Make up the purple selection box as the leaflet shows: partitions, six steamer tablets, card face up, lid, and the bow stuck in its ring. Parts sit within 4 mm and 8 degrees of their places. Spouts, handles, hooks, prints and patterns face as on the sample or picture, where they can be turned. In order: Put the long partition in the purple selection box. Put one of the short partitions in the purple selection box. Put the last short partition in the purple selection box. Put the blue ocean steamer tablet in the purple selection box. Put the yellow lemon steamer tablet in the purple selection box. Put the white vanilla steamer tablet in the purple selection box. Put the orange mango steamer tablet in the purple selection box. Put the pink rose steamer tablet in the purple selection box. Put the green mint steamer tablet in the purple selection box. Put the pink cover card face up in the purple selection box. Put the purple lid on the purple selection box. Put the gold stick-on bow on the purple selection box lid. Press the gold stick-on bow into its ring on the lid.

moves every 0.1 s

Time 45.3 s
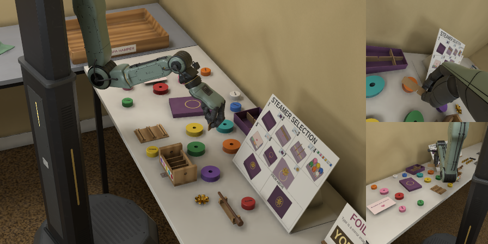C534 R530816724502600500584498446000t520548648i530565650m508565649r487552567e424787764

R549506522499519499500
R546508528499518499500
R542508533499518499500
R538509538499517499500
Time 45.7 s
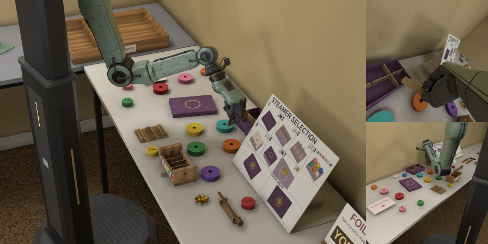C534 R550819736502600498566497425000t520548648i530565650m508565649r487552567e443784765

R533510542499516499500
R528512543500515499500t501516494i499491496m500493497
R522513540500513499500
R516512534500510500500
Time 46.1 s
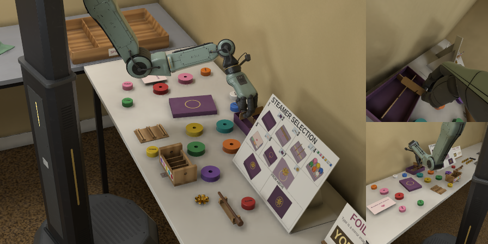C534 R563825754502600496547495412000t520548648i531564650m508565650r487552567e458778772

R510509525500507500500
R506505516501504499500
R503502507
R501500502500500500500
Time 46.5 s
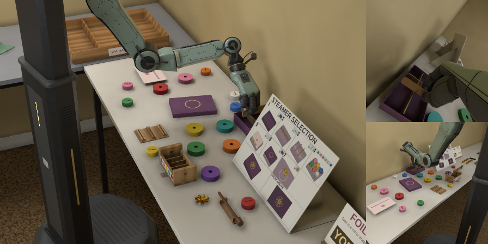C534 R566827762502600496541495409000t520548648i531564649m508565650r487552567e463775776

hold
hold
R499503500499501500500
R498506500498502499500
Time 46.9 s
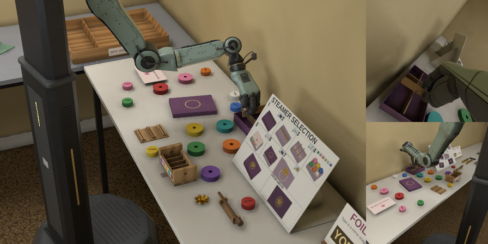C534 R566828762502600495540495409000t520548648i531564649m508565650r487552567e464775776

R498508501497502498500
R498508501497501499500
R499508501
R500509500
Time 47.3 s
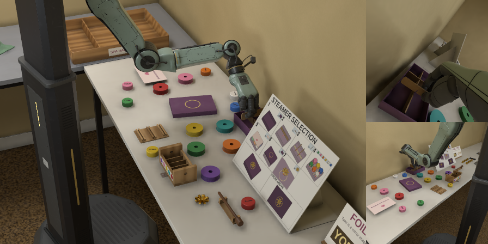C534 R565831762503600491538491408000t520548648i531564649m508565650r487552567e463775777

R500510500
R500511500
R500510500500500499500
R500509500
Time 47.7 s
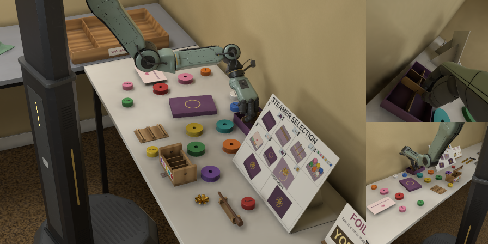C534 R566836762504600491538490408000t519548648i531564649m508565650r487552567e463775777

R499508500
R500507500
hold
hold
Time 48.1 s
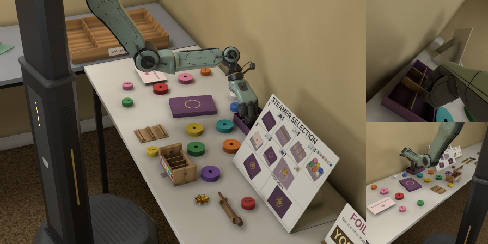C534 R565838762504600491538490408000t519548648i531564649m508565650r487552567e463775777

hold
R500502500t502519493i497490496m499490495
R500504500t503525490i497488495m499487493
R500506500t503525489
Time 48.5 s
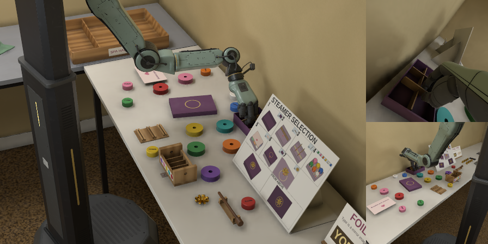C534 R565839762504600491538490408000t520548648i531564649m509565650r487552567e463775777

R500506500
R500506500t503525489
R500505500
hold
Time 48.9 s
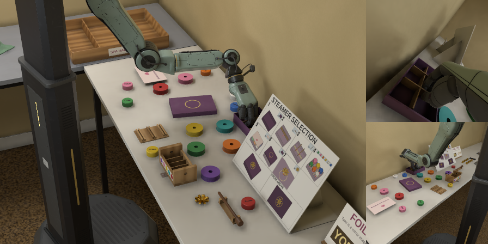C534 R566841762504600491538490408000t520549648i531564649m509565649r487552567e464775777

hold
R498501500
R497500501
R494500501
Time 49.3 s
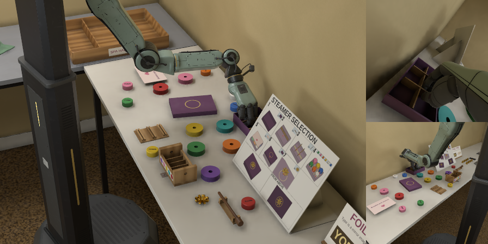C534 R565841762504600491538490408000t520549648i531564649m509565649r487552567e463775777

R492500501
R492500501
R493500501
R493500501
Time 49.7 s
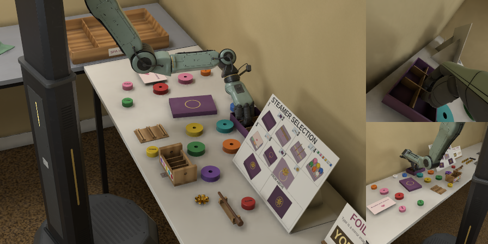C534 R561841762504600491538490408000t520549648i531564649m509565649r487552567e460777777

R494500501
hold
R499500500
hold
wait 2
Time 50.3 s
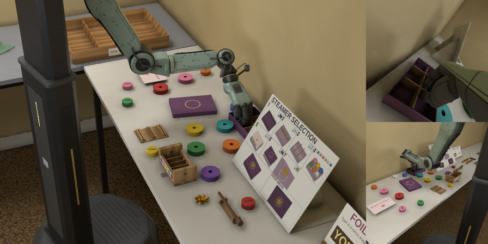C534 R560841763504600491538490408000t520549648i531564649m509565649r487552567e458778776

hold
Rt503519493i497490496m498490495
R500500501t501507498i499497499m499497499
Rt500499500i500501500m501500500
Rm501501500
Rt500499500i500501500
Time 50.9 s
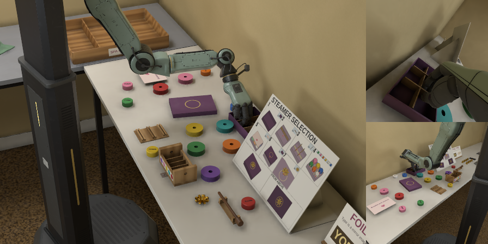C534 R560841763504600491538490408001t520546649i531566650m510566650r487552567e458778777

Rm500501500
Rt500498500i500503500m500503500
Rt500493500i500507500m500508500r500499504
Rt500492500i500507500m499507500r500498506
Rt500494500m499504500r500499506
